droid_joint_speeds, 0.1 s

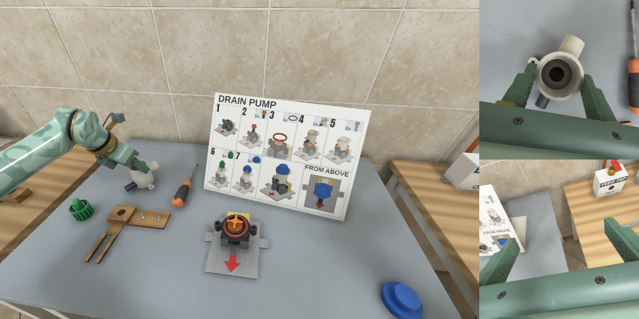R joints 67 101 -12 128 -119 95 10, 433 -422 389, 77 -8 -64, -8 -100 3, 110. L joints 67 57 -48 86 -136 87 -23, 625 390 77, 42 -13 -90, -31 -95 0, 57. Torso joints 242. Base. Head 8 39. Camera 193 12 488, 77 10 -63, 13 -99 0

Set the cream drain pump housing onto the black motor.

[-0.02, -0.01, 0.01, 0.00, -0.01, 0.00, 0.00, 0.00, -0.01, 0.08, -0.03, 0.79, -0.37, 0.24, 0.87, 0.58, 0.000, 0.000, 0.000, 0.00, 0.00, 0.00]
